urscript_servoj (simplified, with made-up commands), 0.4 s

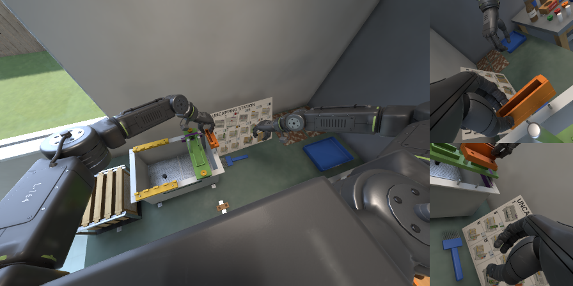R joints 92 83 -131 107 90 -17 -18, 424 -362 295, 0 0 -100, 82 57 0, 24, tips 13 21 104, 20 57 105, 5 57 105, -9 34 56, -18 33 50. L joints 74 6 -95 64 107 -48 -43, 510 -124 337, -5 -2 -100, 1 100 -2, 12, tips 13 -27 104, 20 -53 105, 5 -52 106, -9 -35 47, -18 -35 43. Torso joints 934. Base. Head -19 57. Camera 121 -26 864, 51 -18 -84, -33 -94 0
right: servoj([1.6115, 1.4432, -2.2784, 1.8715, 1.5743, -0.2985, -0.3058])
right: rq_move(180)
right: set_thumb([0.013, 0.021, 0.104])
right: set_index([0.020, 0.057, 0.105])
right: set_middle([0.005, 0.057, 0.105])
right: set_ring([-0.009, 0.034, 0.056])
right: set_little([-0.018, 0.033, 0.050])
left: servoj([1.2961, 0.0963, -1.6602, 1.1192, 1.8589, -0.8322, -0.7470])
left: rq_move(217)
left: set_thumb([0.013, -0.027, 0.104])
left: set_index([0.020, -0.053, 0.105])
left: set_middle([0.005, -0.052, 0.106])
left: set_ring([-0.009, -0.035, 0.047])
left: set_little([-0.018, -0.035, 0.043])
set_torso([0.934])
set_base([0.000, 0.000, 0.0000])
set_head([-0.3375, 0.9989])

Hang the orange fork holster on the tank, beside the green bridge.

right: servoj([1.6115, 1.4430, -2.2786, 1.8723, 1.5732, -0.2985, -0.3041])
right: rq_move(181)
right: set_ring([-0.009, 0.034, 0.055])
right: set_little([-0.017, 0.033, 0.050])
left: servoj([1.1597, 0.0006, -1.6166, 0.8788, 1.8727, -0.8590, -0.9816])
left: rq_move(255)
left: set_thumb([0.013, -0.042, 0.099])
left: set_index([0.019, -0.045, 0.103])
left: set_middle([0.005, -0.044, 0.102])
set_base([0.000, 0.000, -0.0001])
set_head([-0.3364, 0.9988])
